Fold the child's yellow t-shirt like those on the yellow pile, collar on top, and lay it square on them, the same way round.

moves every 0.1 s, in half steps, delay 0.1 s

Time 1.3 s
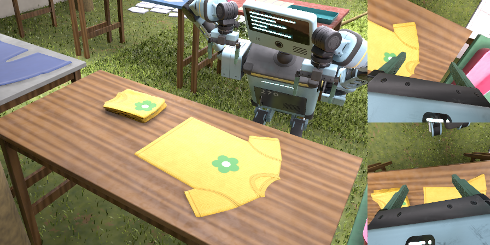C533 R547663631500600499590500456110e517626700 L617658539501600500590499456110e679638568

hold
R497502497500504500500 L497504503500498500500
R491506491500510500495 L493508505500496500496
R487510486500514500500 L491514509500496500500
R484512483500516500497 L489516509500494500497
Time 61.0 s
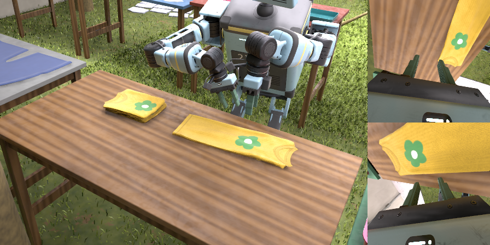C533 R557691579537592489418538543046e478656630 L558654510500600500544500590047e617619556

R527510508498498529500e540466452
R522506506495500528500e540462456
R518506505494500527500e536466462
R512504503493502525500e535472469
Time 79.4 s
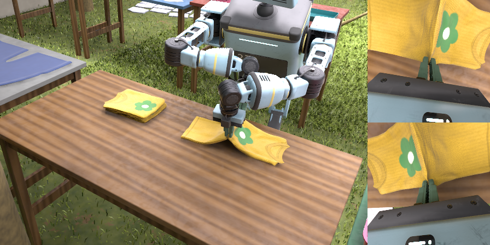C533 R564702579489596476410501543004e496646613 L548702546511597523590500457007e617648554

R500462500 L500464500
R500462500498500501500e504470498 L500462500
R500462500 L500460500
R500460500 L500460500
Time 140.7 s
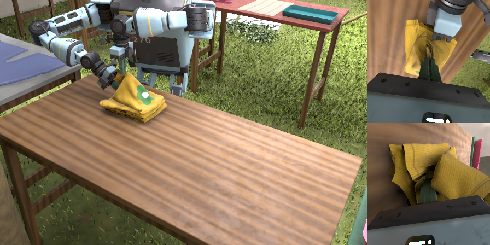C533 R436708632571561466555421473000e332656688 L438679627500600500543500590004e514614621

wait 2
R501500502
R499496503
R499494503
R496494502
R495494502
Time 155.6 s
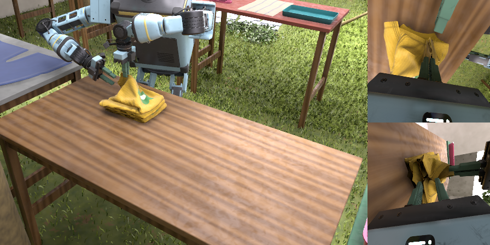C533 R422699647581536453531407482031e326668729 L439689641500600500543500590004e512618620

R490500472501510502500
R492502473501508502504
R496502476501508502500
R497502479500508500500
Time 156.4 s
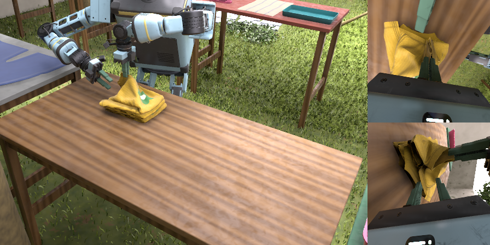C533 R419700639575537446530407478035e328672726 L439689641500600500543500590004e512618620

hold
hold
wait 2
R500500500502502499500
R502500499503502497503 L501496502
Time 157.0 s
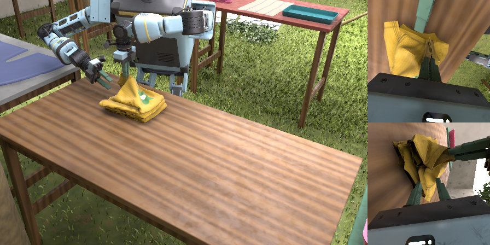C533 R420700638575537446530407478035e328672726 L439689641500600500543500590004e512618620

R504500498504502494500 L502494504
R504500498503502492500 L502492504
R505500498505504491500 L502492504
R505500496505504491500 L502490504
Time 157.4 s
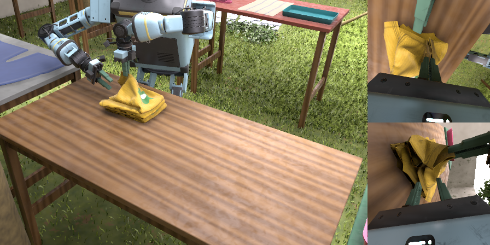C533 R421700638576535445525406474038e328674726 L439688641500600500543500590004e512617620

R505500496505504491500 L502490504498500501500
R505500498505502491500 L502492504
R504500498503502492500 L502494504
R502500499502502495500 L501496502
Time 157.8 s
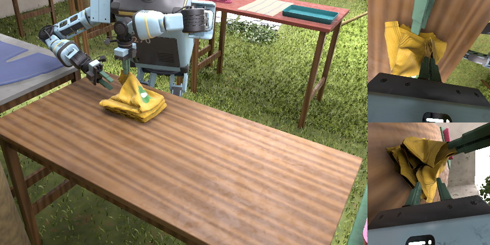C533 R422700637577532445518406471038e329675726 L440686642500600500543501590004e513616621

R502500499
L500498500
hold
hold
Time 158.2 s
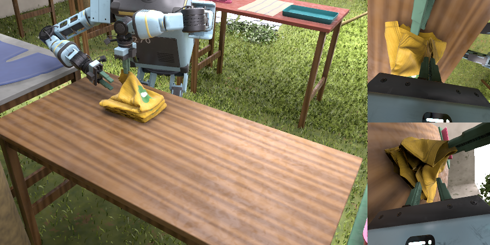C533 R422700637577531445517406470038e329676726 L440686642500600500543501590004e513615621

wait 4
R502500499
R506502499
R509504500
R509504500
R508502499
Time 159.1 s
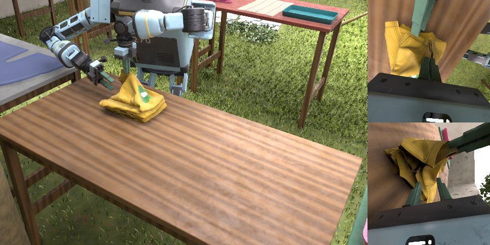C533 R423700637577531445517406471038e330678726 L440686642500600500543501590004e513616621

R510502498
R510504498
R510504498
R512504497
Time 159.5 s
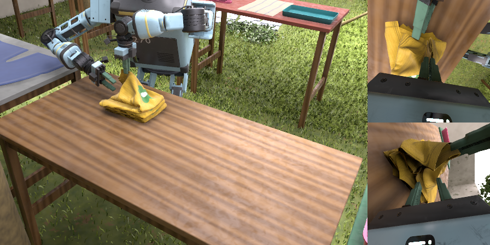C533 R425701637577531445517406470038e332680725 L440686642500600500543501590004e513616621

R512504497
R510502498
R509502496
R509502496
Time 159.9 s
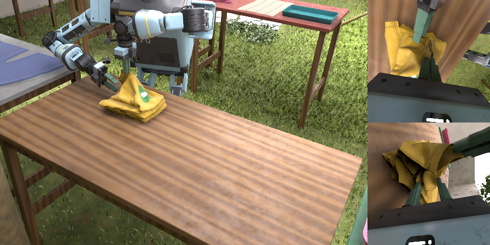C533 R428702636577531445517406471038e334684724 L440686642500600500543501590004e513616621

R509504496
R511504495
R510504493
R508502494
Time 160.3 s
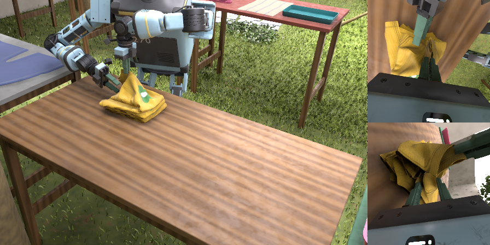C533 R430703635577531445517406470038e336687722 L440686642500600500543501590004e513616621

R508502494
R510502493
R510500493
R508500494
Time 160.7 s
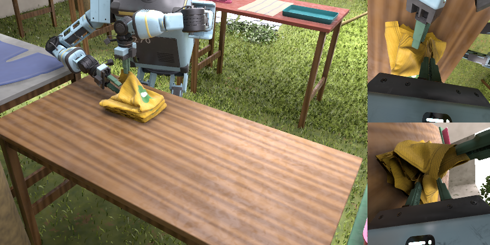C533 R432703634577531445517406470038e338689721 L440686642500600500543501590004e513616621

R508500494
R508500494
R508500492
R508500492
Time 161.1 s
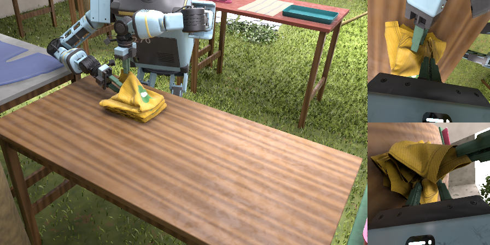C533 R434703632577531445517406470038e339692719 L440686642500600500543501590004e513616621

R510498493
R508498494
R507498495
R507498495
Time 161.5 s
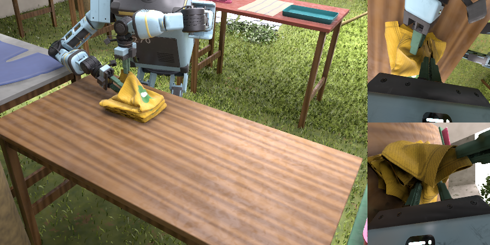C533 R435703631577531445517406470038e341694718 L440686642500600500543501590004e513616621

R507496495
R507498495
R504498498
hold
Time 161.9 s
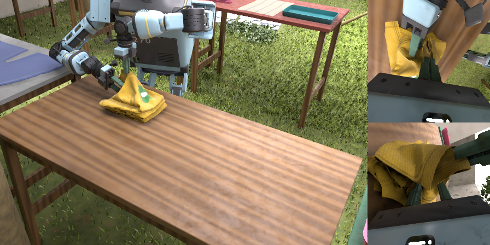C533 R437702630577531445517406471038e342695716 L440686642500600500543501590004e513616621

hold
hold
hold
R500500500500500500505
R500498500
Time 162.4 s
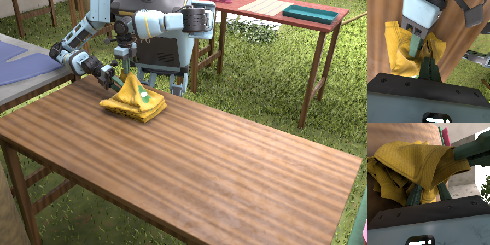C533 R437702630577531445517406471043e342695717 L440686642500600500543501590004e513616621

R501496497497500499505
R501494497
R502494499500498500506
hold
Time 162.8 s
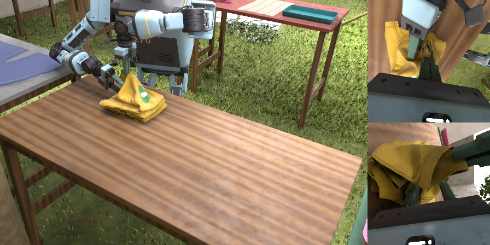C533 R437701629578531445517406471054e342695716 L440686642500600500543501590004e513616621

R499498498500500500505
R499498498
R502496499500500500505
R502496499
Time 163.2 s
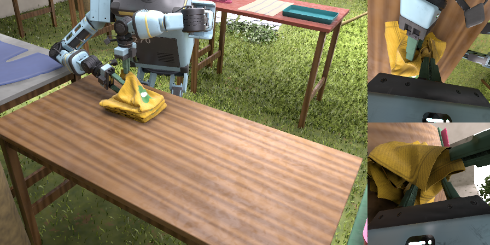C533 R437700629578531445517406471064e342695716 L440686642500600500543501590004e513616621

R499496498500500500506
R499496498
hold
R500498500
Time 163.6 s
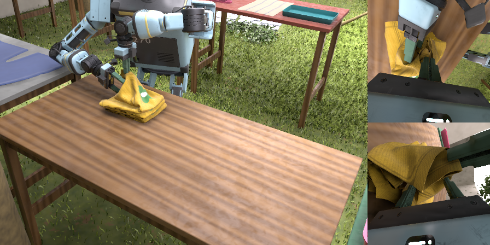C533 R437700629578531445517406471070e342694715 L440686642500600500543501590004e513616621

hold
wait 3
R501500497503504497500
R502498495504506494500
R502498495505508491500
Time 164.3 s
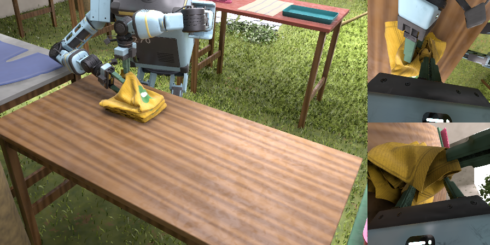C533 R437699629577530444515406470070e343696716 L440686642500600500543501590004e513616621

R500500496507508490500
R500500496507508490500
R501500493507510490500
R501500493506512489500
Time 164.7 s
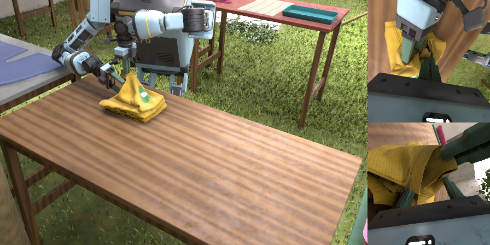C533 R437699627576527441506407465070e346699718 L440686642500600500543501590004e513616621

R499500494508512488500
R500500500500500500500
hold
hold
hold
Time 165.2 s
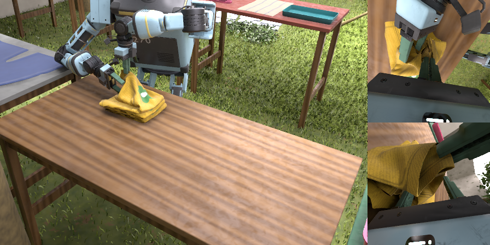C533 R437699627574526439503407463070e347700718 L440686642500600500543501590004e513616621

hold
R500500500
Re494494496
Re489488494
Re488486492
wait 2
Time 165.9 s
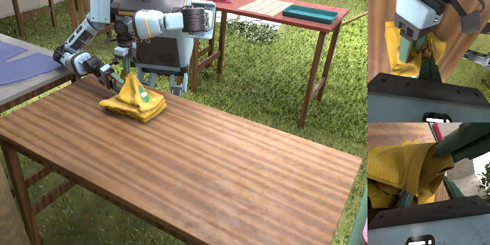C533 R437699627575526439503407463070e346698717 L440686642500600500543501590004e513615621

hold
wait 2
Re487486490
Re471466478
Re466454472
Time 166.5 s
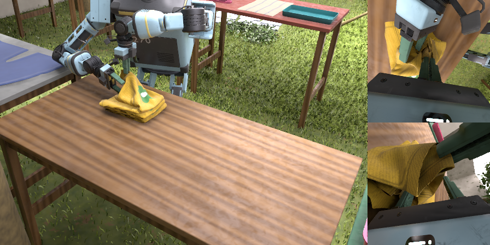C533 R437699627574526439503407463070e343695715 L440686642500600500543501590004e513616621

R500500500e468454473
Re473456475
Re478460475
Re481464476
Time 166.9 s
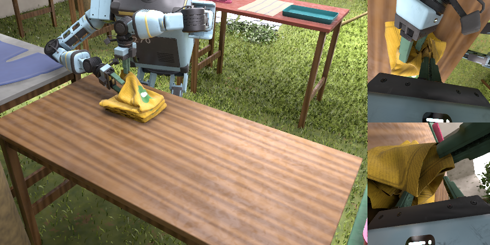C533 R437699627574526439503407464070e337686709 L440685642500600500543501590004e513615621

Re483466477
Re487468480
Re489470481
Re492474482
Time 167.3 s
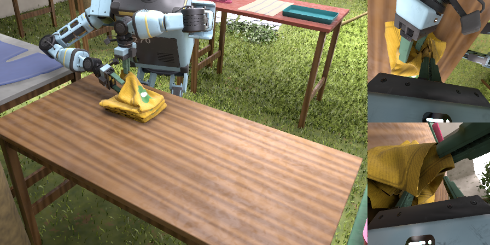C533 R437699627575526439503407464070e334679705 L440685642500600499543501590004e513615621

hold
hold
hold
R502500499502500499503
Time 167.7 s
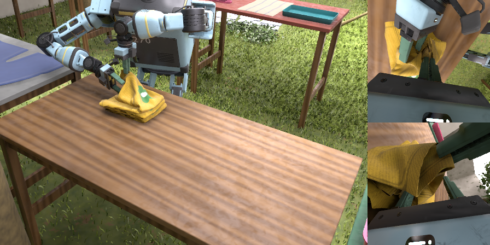C533 R437699627575526439503407463070e333677704 L440686642500600500543501590004e513616621

R501498497504502498503
R500498496505502496500
R500498496507502495500
R499498494508502494505e504506500
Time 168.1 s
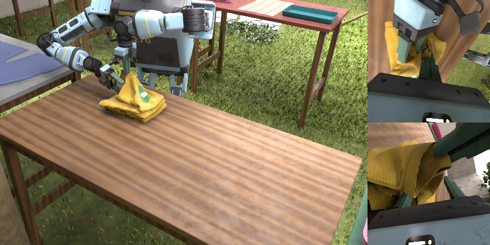C533 R437699626574527439500408460073e333677703 L440686642500600500543501590004e513616621

R501496493510504493500
R501496493510504493504
R501496493510504493500
R499498492512504492504e504508500
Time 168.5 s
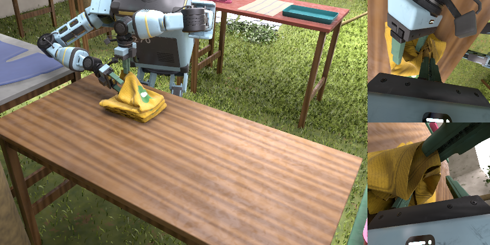C533 R438698624574528439494412453082e334678703 L440686642500600500543501590004e513615621

R498498490511504491500
R499498492511504491504
R499498492512504492500
R500498491512504492503
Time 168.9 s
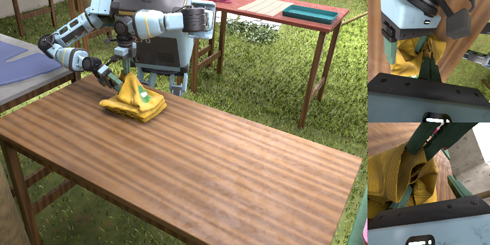C533 R437697623574528439487417446090e335679702 L440686642500600500543501590004e513615621

R500498491510504493500
R499498492510504493503
R499498492508504494500
R499500494507502495500
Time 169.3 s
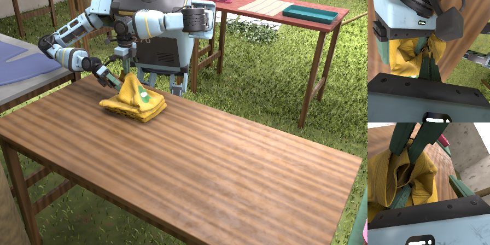C533 R437697621574529439481422440096e335680701 L440686642500600500543501590004e513615621

R498500496507502495500
R498500496505502496500
hold
hold
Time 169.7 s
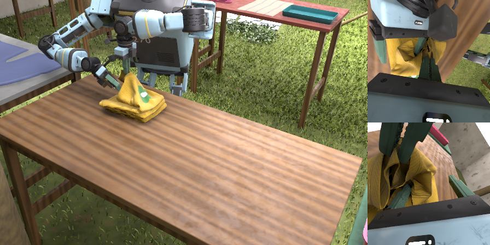C533 R437697620574529439478425438096e335680701 L440686642500600500543501590004e513615621

hold
R500500500502500499500
R501500497505500498500
R500502496507500497503
R502502495508500494500
R502502495510502493500
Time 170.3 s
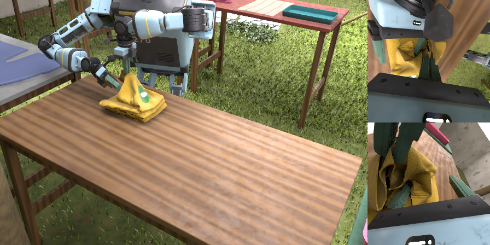C533 R437697619574530440477428435099e335679700 L440686642500600500543501590004e513615621

R504502494512502492500
R503504492511502491500
R500504491513502490500
R501504493516500491503
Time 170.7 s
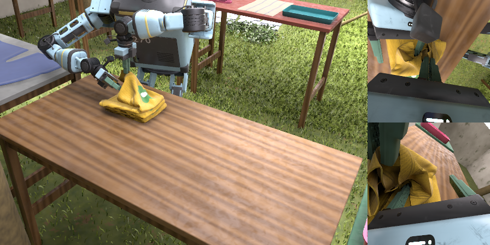C533 R438698618575530442471435429099e336679698 L440686642500600500543501590004e513615621

R503504492517500490500
R503504492517502488503
R501504493518502487500
R499506492518502487500
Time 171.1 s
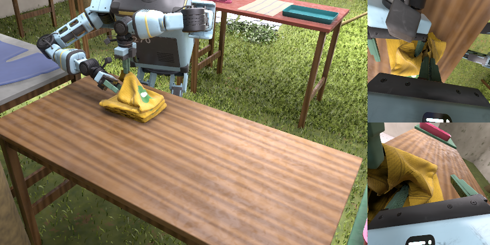C533 R438699616578531445466447422104e336676695 L440686642500600500543501590004e513615621

R499506492518502487500
R499506492519502489500
R499504492519502489500
R499506492517502488504
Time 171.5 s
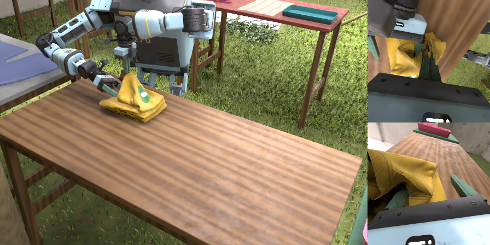C533 R438700614580532448461462416104e336673692 L440686642500600500543501590004e513615621

R499506492517502488500e498484486
R498506495517502490500e499486487
R498504495516502491500
R498504495514502492500
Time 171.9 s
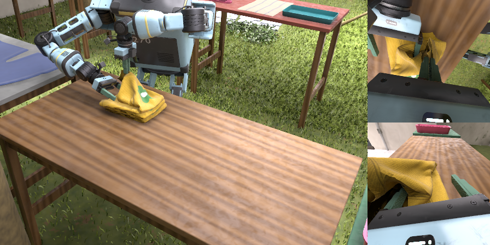C533 R437701613581531451456477413108e336671690 L440686642500600500543501590004e513616621

R498504495512502492500
R498504495512502492500
R498502496510500493500
R497502499507500497500
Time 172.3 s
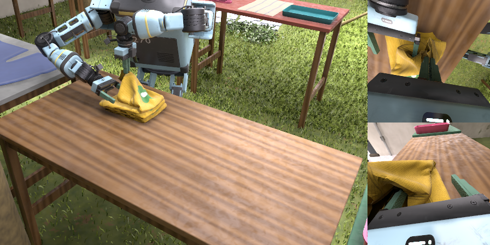C533 R437702611583531453454488412108e336673690 L440686642500600500543501590004e513616621

hold
hold
hold
R498500496 L499500498
R498500495 L498502496
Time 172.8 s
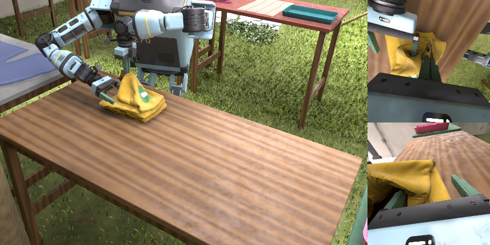C533 R437702611583531454454490412108e336673690 L440686642500600500543501590004e513616621

R497498493 L498502496
R497498493 L496502495
R496500491499500498500 L496504495
R495500489 L497504493
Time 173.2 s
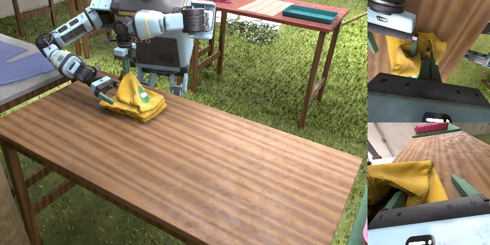C533 R436702610583531454454490412108e337674690 L439686641500600500543500590004e512616621

R492498488 L497504493
R492498488 L495504493
R494498487 L495506493
R494498487 L495506493
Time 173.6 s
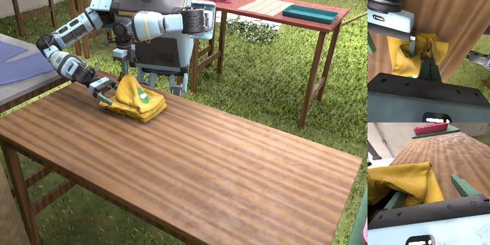C533 R434702607583531453454490412108e338675690 L438687640500600500543501590004e512617620

R494498485 L495506493
R492498486497502499500 L495506493
R492498488 L495506493
R495498489 L495506493
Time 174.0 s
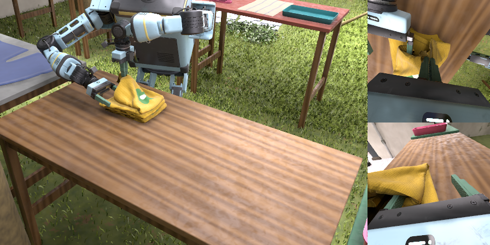C533 R433701604583530452453490412108e338676690 L437688638500600500543501590004e511618620

R495498489 L495506493
R495500489 L496506495
R493500490 L496506495
R494500492 L497504497
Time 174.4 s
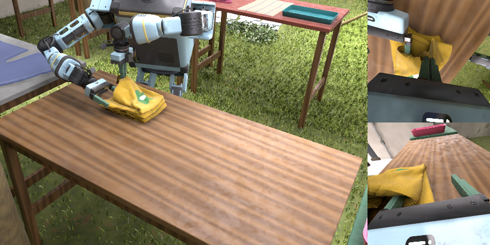C533 R432701602583530452453490412108e339677689 L436690637500600500543500590004e510619620

R497500493499500498500 L497504497
R498500495
R498500496 L499502498
R499498498
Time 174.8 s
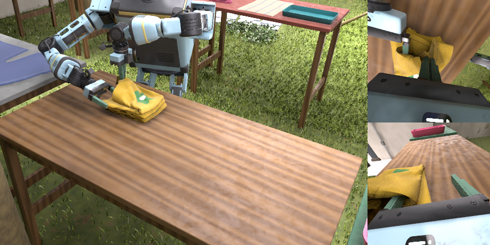C533 R431701601583529452453490412108e340678689 L435690637500600500543501590004e510620620

hold
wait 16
R499500498
R497500497 L497502499
R496500495 L497504499502498499500
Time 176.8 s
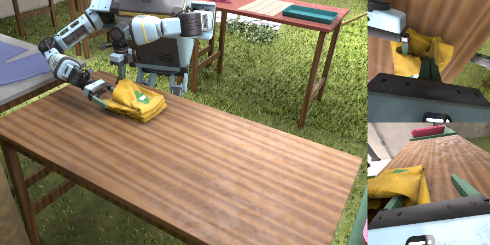C533 R431701600583529452453490412108e340678689 L435690636500600500543501590004e509620620

R493498494 L497504499
R493498494 L498502496
R491500495 L498504496
R491500495 L497504497
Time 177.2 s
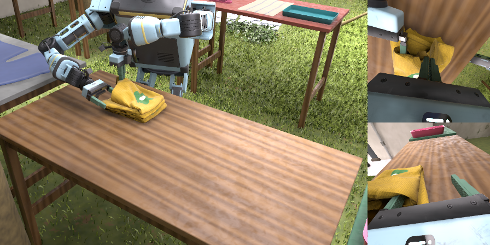C533 R429700599583529452453490412108e340678689 L435691636500600500543500591004e509621620

R490500493 L495504498
R490498493 L496506495
R489500494 L496506495
R489500494501498502500 L496506495
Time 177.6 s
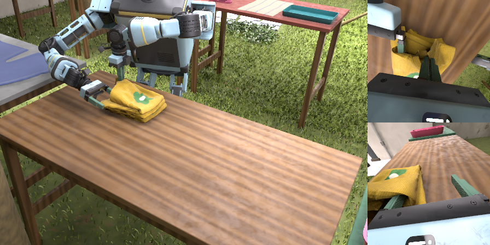C533 R427700598583529452453490412108e340679689 L434693635500600500543500590004e508621620

R487500495 L496506495
R488498497500500500500 L496508495
R487500499 L494508496
R486500498 L494508496
